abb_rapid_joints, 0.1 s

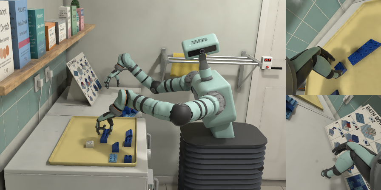R joints 65 48 17 72 99 -129 16, 640 -414 926, -1 0 -100, 86 51 -1, 64, tips 13 1 104, 18 78 105, 3 78 105. L joints 90 79 -64 102 90 -79 75, 630 291 899, 0 1 -100, -100 -6 0, 23, tips 13 -15 104, 13 -64 105, 5 -36 62. Torso joints 126. Base. Camera 497 1695 1527, -3 -95 -30, -100 2 4
T_ROB_R: MoveAbsJ [65.3,47.9,17.0,72.3,98.6,-129.0,16.1], vmax, fine, tool0;
T_ROB_R: g_MoveTo 64.1;
T_ROB_R: Set_thumb [13.0,0.8,104.1];
T_ROB_R: Set_index [18.1,77.5,105.5];
T_ROB_R: Set_middle [3.3,77.6,105.2];
T_ROB_L: MoveAbsJ [89.5,79.3,-64.4,101.7,90.2,-78.7,75.0], vmax, fine, tool0;
T_ROB_L: g_MoveTo 22.6;
T_ROB_L: Set_thumb [12.8,-15.0,104.2];
T_ROB_L: Set_index [12.9,-64.0,105.3];
T_ROB_L: Set_middle [5.3,-36.5,62.2];
Set_torso [126.0];
Set_base [0.0,0.0,0.0];

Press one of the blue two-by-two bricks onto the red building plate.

T_ROB_R: g_MoveTo 64.3;
T_ROB_R: Set_thumb [12.3,0.3,103.9];
T_ROB_R: Set_middle [3.3,77.4,105.2];
T_ROB_L: MoveAbsJ [89.7,79.1,-64.4,101.9,90.1,-79.0,75.3], vmax, fine, tool0;
T_ROB_L: g_MoveTo 22.9;
T_ROB_L: Set_thumb [13.3,-15.7,104.2];
T_ROB_L: Set_middle [5.3,-36.5,62.3];
Set_base [0.0,-0.2,0.0];
